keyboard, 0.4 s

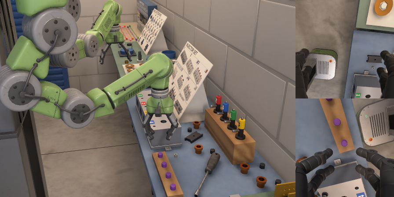R 33 577 987, 0 100 0, -99 0 10, 42, tips 18 -29 146, 18 29 146, -18 29 146, -18 -29 146. L -176 482 1592, 0 100 0, 96 0 26, 126, tips 18 74 147, 18 -74 147, -18 -74 147, -18 74 147. Base. Camera 682, -1 41 91, 100 2 0

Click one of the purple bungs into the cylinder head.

R> a4 f29 w6 q14
